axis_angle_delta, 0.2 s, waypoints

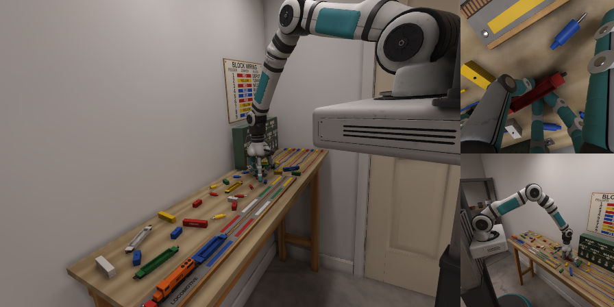R 632 -79 16, 0 0 -100, 88 47 0, 21, tips 0 -19 148, 109 -36 132, 10 14 148, -10 15 147, -111 -36 131. Base. Camera -109 619 370, 78 -57 -24, -60 -79 -9

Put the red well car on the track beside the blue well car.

position: 0.0 0.0 -0.1; gripper: 0.5; thumb: 0.0 0.4 -0.2; index: -0.1 0.0 0.0; middle: -0.1 -0.1 -0.2; ring: 0.1 -0.1 -0.2; little: 0.2 0.1 0.2
base: 0.0 0.0 0.0
